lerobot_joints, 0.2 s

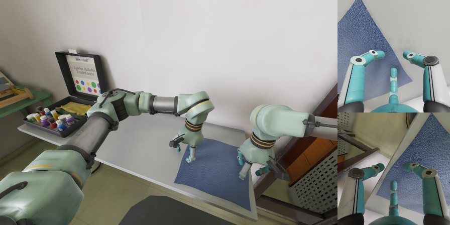R joints 102 34 -104 112 126 -101 19, 452 -156 26, 0 -9 -100, 0 100 -9, 49, tips 0 -33 147, 28 16 147, -28 16 147. L joints 87 23 -84 107 -136 124 130, 453 77 26, 0 8 -100, 1 100 8, 48, tips 0 32 147, 28 -16 147, -28 -16 147. Torso joints 249. Base. Head 20 36. Camera 109 29 480, 76 28 -59, 34 -94 0
{"right_j1.pos": 101.6, "right_j2.pos": 33.7, "right_j3.pos": -104.1, "right_j4.pos": 112.1, "right_j5.pos": 126.3, "right_j6.pos": -101.4, "right_j7.pos": 18.5, "right_grip.pos": 35, "right_thumb_x.pos": 0.0, "right_thumb_y.pos": -32.5, "right_thumb_z.pos": 146.7, "right_index_x.pos": 28.2, "right_index_y.pos": 16.4, "right_index_z.pos": 146.6, "right_middle_x.pos": -28.3, "right_middle_y.pos": 16.3, "right_middle_z.pos": 147.0, "left_j1.pos": 87.0, "left_j2.pos": 22.7, "left_j3.pos": -84.2, "left_j4.pos": 106.8, "left_j5.pos": -135.7, "left_j6.pos": 124.2, "left_j7.pos": 129.9, "left_grip.pos": 34, "left_thumb_x.pos": 0.0, "left_thumb_y.pos": 32.0, "left_thumb_z.pos": 146.9, "left_index_x.pos": 27.9, "left_index_y.pos": -16.3, "left_index_z.pos": 146.7, "left_middle_x.pos": -27.9, "left_middle_y.pos": -16.2, "left_middle_z.pos": 146.6, "t1.pos": 249.4, "forward.pos": 0.0, "left.pos": 0.0, "turn_left.pos": 0.0, "pan.pos": 20.0, "tilt.pos": 36.1}

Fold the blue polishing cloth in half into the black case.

{"right_j1.pos": 101.4, "right_j2.pos": 33.7, "right_j3.pos": -104.2, "right_j4.pos": 112.2, "right_j5.pos": 126.1, "right_j6.pos": -101.3, "right_j7.pos": 18.6, "right_grip.pos": 34, "right_thumb_x.pos": 0.0, "right_thumb_y.pos": -32.2, "right_thumb_z.pos": 146.7, "right_index_x.pos": 28.2, "right_index_y.pos": 16.6, "right_index_z.pos": 146.5, "right_middle_x.pos": -28.4, "right_middle_y.pos": 16.3, "right_middle_z.pos": 146.9, "left_j1.pos": 86.8, "left_j2.pos": 22.8, "left_j3.pos": -84.3, "left_j4.pos": 106.8, "left_j5.pos": -135.7, "left_j6.pos": 124.1, "left_j7.pos": 129.9, "left_grip.pos": 34, "left_thumb_x.pos": 0.0, "left_thumb_y.pos": 32.1, "left_thumb_z.pos": 146.9, "left_index_x.pos": 28.6, "left_index_y.pos": -15.9, "left_index_z.pos": 146.7, "left_middle_x.pos": -28.5, "left_middle_y.pos": -15.9, "left_middle_z.pos": 146.5, "t1.pos": 249.4, "forward.pos": 0.0, "left.pos": 0.0, "turn_left.pos": 0.0, "pan.pos": 20.0, "tilt.pos": 36.1}
